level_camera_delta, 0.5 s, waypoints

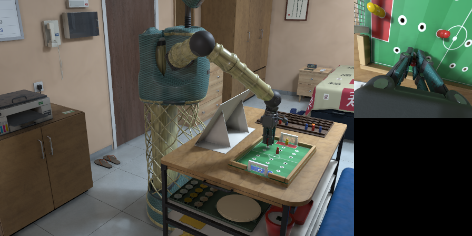R 482 692 1536, 0 100 0, -61 0 -79, 10. Base. Camera 749, 0 34 94, 100 1 0

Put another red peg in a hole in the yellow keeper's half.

R500512500500500500490 B500500500
